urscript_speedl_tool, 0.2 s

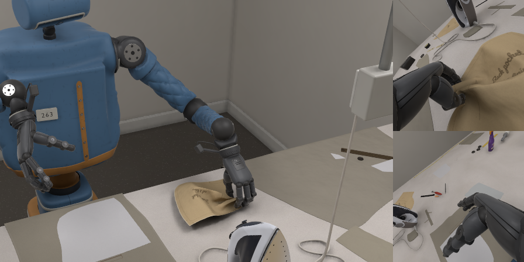R -321 755 1116, 81 58 -7, -36 39 -85, 96, tips 17 -13 122, 29 106 124, 6 107 125, -18 107 121. L 148 1006 1327, 0 100 0, -55 0 83, 21, tips 17 -31 122, 25 -68 124, 6 -70 124, -15 -69 121. Camera 1022, 2 50 87, 100 -3 0

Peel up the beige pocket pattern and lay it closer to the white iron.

speedl(in_tool([0.000, 0.000, 0.000, 0.00, 0.00, 0.00]), a=5) # right
rq_move(0) # right
set_thumb([0.000, 0.000, 0.000]) # right
set_index([0.000, 0.000, 0.000]) # right
set_middle([0.000, 0.000, 0.000]) # right
set_ring([0.000, 0.000, 0.000]) # right
speedl(in_tool([0.000, 0.000, 0.000, 0.00, 0.00, 0.00]), a=5) # left
rq_move(190) # left
set_thumb([0.001, 0.010, 0.003]) # left
set_index([0.002, -0.002, 0.004]) # left
set_middle([0.000, 0.000, 0.000]) # left
set_ring([-0.001, 0.008, 0.000]) # left
